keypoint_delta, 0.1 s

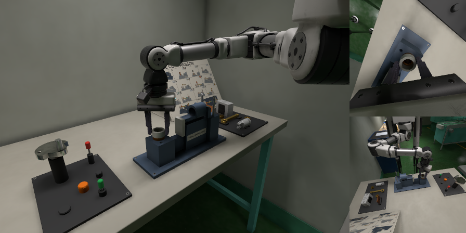R -58 272 552, 0 100 0, -100 0 8, 45. Base. Camera 382, -1 38 93, 100 2 0

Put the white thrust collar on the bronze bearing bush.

R500501500512500499489500501
